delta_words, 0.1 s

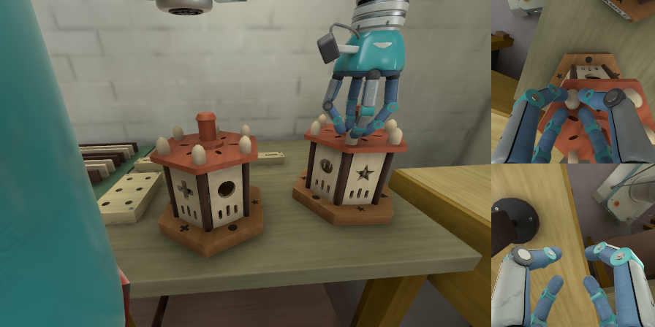R 429 22 -116, 0 100 -1, -58 1 82, 39, tips 0 -26 123, 26 0 123, 0 26 123, -26 0 123. L 170 80 304, 0 100 0, -97 0 25, 21, tips 0 17 123, 17 0 123, 0 -18 123, -17 0 123. Base. Head 52 24. Camera 256, -1 42 91, 100 2 0

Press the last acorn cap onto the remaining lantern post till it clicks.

R right 0 close 1t500500500i499500500m500500500r500500500 L down 2 close 9t500495500i494500500m500505500r506500500 B500500500
